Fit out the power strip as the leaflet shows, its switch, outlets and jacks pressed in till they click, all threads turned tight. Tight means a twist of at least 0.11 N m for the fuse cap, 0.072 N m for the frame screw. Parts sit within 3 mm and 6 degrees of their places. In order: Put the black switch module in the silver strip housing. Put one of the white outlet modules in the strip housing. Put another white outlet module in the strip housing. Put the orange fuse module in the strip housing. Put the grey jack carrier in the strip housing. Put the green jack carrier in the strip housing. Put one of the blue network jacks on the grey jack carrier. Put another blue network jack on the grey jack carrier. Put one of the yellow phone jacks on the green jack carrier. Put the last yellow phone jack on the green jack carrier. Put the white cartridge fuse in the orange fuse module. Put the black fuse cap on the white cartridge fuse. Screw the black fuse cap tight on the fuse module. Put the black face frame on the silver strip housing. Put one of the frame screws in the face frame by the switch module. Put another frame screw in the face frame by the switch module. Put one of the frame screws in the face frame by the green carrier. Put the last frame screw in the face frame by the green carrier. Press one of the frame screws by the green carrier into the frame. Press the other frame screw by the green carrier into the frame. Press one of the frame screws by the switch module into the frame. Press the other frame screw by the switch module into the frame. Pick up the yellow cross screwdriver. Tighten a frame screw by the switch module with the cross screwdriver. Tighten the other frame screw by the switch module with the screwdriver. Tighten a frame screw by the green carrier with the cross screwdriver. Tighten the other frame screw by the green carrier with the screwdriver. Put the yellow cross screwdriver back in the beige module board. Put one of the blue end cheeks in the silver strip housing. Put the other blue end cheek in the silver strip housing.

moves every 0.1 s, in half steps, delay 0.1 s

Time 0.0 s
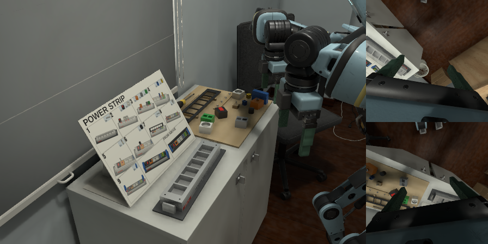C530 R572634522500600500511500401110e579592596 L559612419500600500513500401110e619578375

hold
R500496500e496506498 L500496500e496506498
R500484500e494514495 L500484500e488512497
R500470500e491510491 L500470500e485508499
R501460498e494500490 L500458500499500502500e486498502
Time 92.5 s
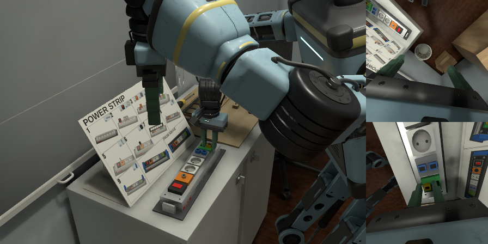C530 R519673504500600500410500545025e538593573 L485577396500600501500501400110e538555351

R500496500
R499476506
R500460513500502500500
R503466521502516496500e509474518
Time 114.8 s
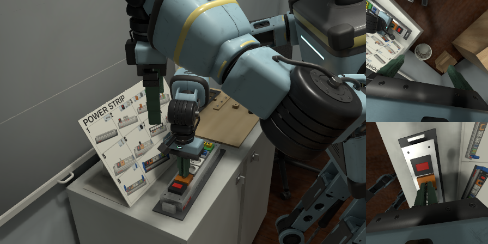C530 R496671464500600500410500545005e523595532 L486577396500600501500501400110e538555351

R500502500500498500511
hold
hold
R498500499
R500496500
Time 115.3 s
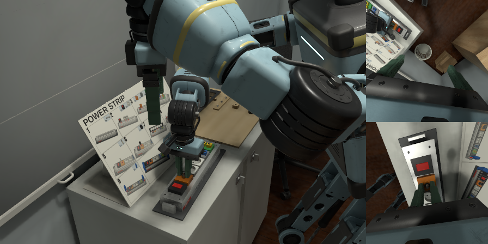C530 R496671464500600500410500544016e523595532 L486577396500600501500501400110e538555351

R502476505
R508458515
R527464544501488498503
R545482573501478498504
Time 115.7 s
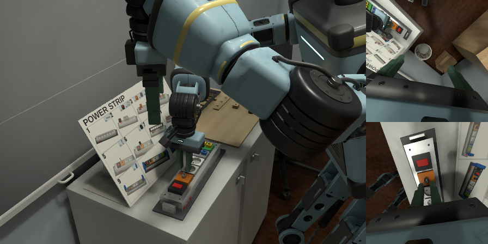C530 R498665467500600500410500543016e523592535 L486577396500600501500501400110e538555351

R554494586500474500500
R556500590500472500500
R555502589501474498500e532484589
R555502589501474498504
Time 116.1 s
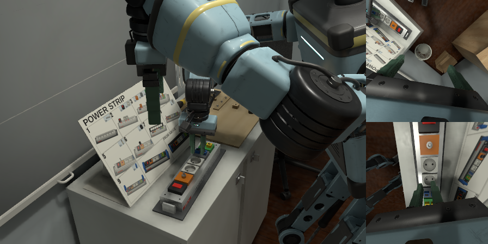C530 R510664486500600500403500524020e527589554 L486577396500600501500501400110e538555351

R556502590501474498500
R556504590501474498500
R556504590500474500500
R555502589500474500504
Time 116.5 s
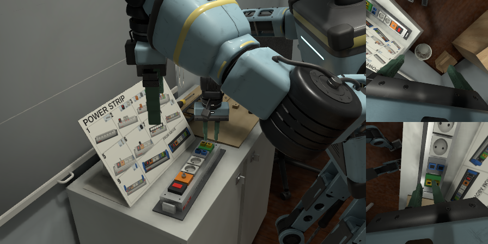C530 R522665505500600500400500504024e537586574 L486577396500600501500501400110e538555350

R555502589501474498500e572482575
R555502589501474498500e579480570
R555502589501474498500
R556502590500474500504
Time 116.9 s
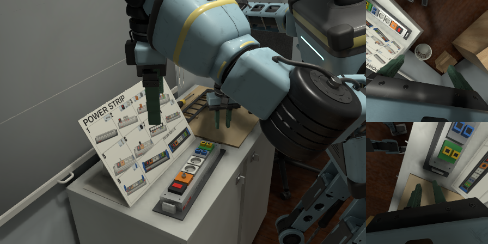C530 R534665525500600500401500484028e553583591 L486577396500600501500501400110e538555350

R556502590502474501500
R556502592503474499500
R555502589501474498500
R555502589501474498504
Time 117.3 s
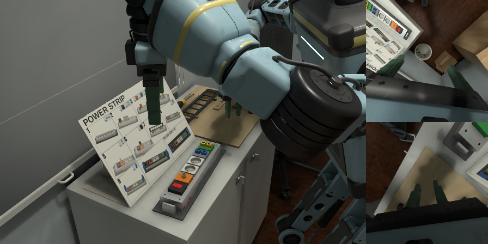C530 R547665545500600500406500465032e578581604 L486577396500600501500501400110e538555351

R556502590503474499500
R556502590503474499500
R558502591501474498500e635488492
R555502589500474500504
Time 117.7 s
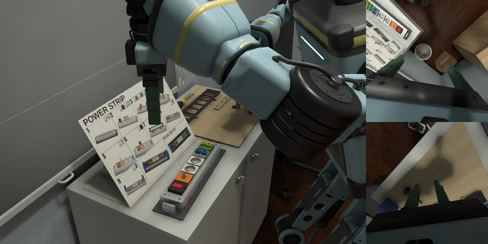C530 R559666564500600500415500447036e608578608 L486577396500600501500501400110e538555351

R551506583500474500500
R546512574501476498500
R532522549501484498500e535494488
R515528525
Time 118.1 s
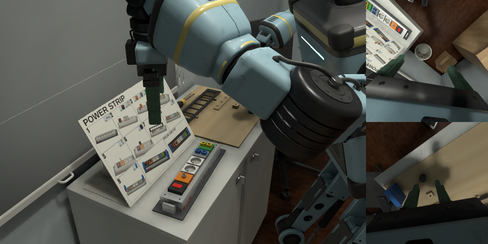C530 R570668581500600500426500433040e630574604 L486577396500600501500501400110e538555351

R505524509
R501514503
R500508500
R500504500
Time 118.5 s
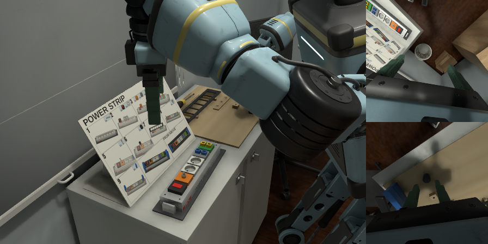C530 R571672583500600500427500432040e630574604 L485577396500600501500501400110e538555351

hold
hold
R501518498
R504534497
R504536497
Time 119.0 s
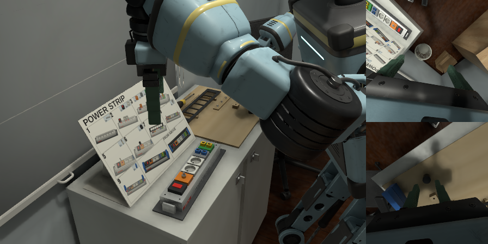C530 R571674583500600500427500432040e629575604 L486577396500600501500501400110e538555351

R501534498499500502500e467498508
R501532498e467496508
R501526498e472500507
R500514500
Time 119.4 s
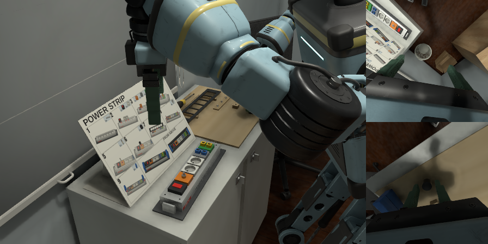C530 R571682582500600500427500432040e622575606 L486577396500600501500501400110e538555351

hold
hold
R500500500500500500460
R500500500
